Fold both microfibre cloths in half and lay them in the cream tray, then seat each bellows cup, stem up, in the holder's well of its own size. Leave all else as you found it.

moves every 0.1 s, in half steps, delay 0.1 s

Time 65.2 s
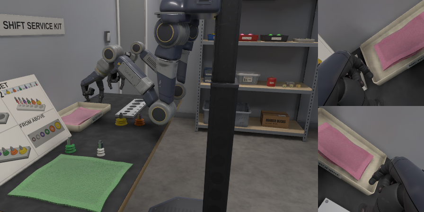C517 R445574587498600491401500517025t515519624i515575626m506543574r490540566l478539559e526576578 L431574523502600508597500477025t515481625i515425625m506457574r490460566l479461559e507577491

B493518499
B490525499
B488532498
B485538498
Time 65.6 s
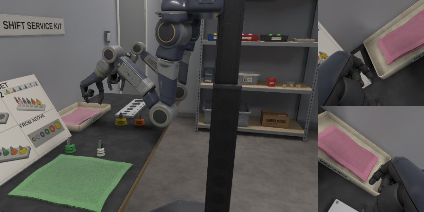C517 R447574577498600491401500517025t515519624i515575626m506543574r490540566l478539559e528576567 L433574513502600508597500476025t515481625i515425625m506457574r490460566l479461559e509577481

B483544498
B481549498
B479554498
B478558498
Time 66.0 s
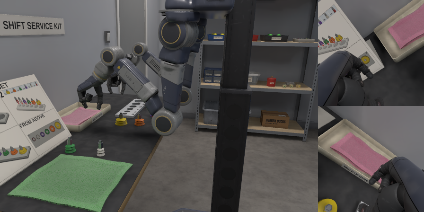C517 R451574555498600491402500517025t515519624i515575626m506543574r490540566l478539559e532576545 L437574491502600508597500476025t515481625i515425625m506457574r490460566l479461559e512577459

B477561497
B476564497
B475566497
B474567497
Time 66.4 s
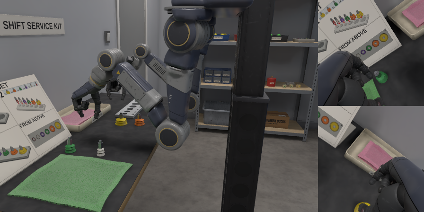C517 R455574526498600491402500518025t515519624i515575626m506543574r490540566l478539559e537576516 L441574463502600508597500475025t515481625i515425625m506457574r490460566l479461559e516577430

B474566497
B475565498
B476564498
B476562497
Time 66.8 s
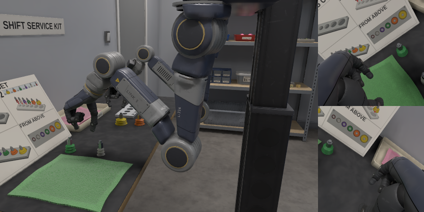C517 R460574496498600492402500519025t515519624i515575626m506543574r490540566l478539559e542576486 L445574433502600509597500474025t515481625i515425625m506457574r490460566l479461559e520577400

B477559497
L504498501 B479555498
B481550498
B483544498
